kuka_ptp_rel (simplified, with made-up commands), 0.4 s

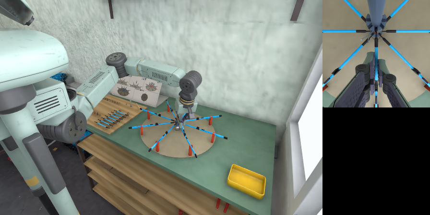R joints -16 109 89 108 83 97 44, 636 -251 97, 20 19 -96, 71 -71 0, 4. Torso joints 597. Base. Camera 25 -530 562, 73 48 -50, 54 -84 -1

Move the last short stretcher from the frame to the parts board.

PTP_REL {A1 -0.04, A2 0.36, A3 -0.45, A4 -0.21, A5 -0.44, A6 0.33, A7 0.20}
GRIP(0.0)
